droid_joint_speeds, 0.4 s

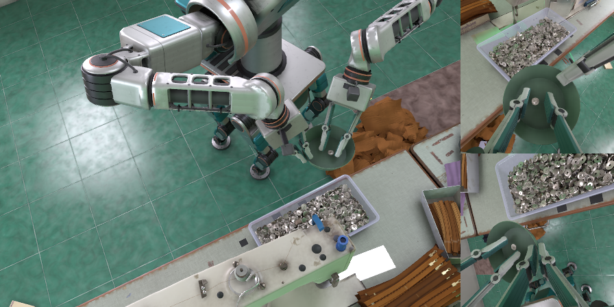R joints 31 109 6 130 -90 72 -137, 527 -374 106, 29 25 -93, -35 -87 -34, 4. L joints 118 -12 -80 80 -125 75 -4, 562 -306 98, 15 -60 -79, -97 -24 0, 30. Torso joints 105. Camera 855 -842 1063, -42 31 -85, 72 69 -11

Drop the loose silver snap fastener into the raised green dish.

[0.02, -0.01, -0.02, 0.00, 0.00, 0.01, -0.01, 1.00, 0.09, 0.02, 0.06, 0.03, 0.05, 0.07, -0.01, 0.79, 0.000]
